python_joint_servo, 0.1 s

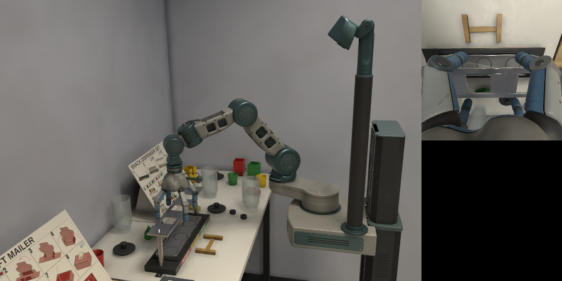R joints 22 -53 31 86 0 63 -14, 589 168 160, 1 0 -100, 70 71 0, 137, tips 0 -76 157, 75 0 158, 0 81 158, -83 0 158. Torso joints 583. Base. Camera 28 1516 851, 28 -92 -28, -96 -28 -4
arm.servo_j([0.379, -0.931, 0.547, 1.498, 0.007, 1.091, -0.243])
arm.gripper.move(0.137)
arm.move_thumb(0.000, -0.076, 0.157)
arm.move_index(0.075, 0.000, 0.158)
arm.move_middle(0.000, 0.081, 0.158)
arm.move_ring(-0.083, 0.000, 0.158)
torso.move(0.583)
base.move(0.000, 0.000, 0.000)

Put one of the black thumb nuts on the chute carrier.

arm.servo_j([0.378, -0.932, 0.540, 1.498, 0.008, 1.098, -0.242])
arm.gripper.move(0.127)
arm.move_thumb(0.000, -0.073, 0.158)
arm.move_index(0.074, 0.000, 0.158)
arm.move_middle(0.000, 0.073, 0.158)
arm.move_ring(-0.073, 0.000, 0.158)
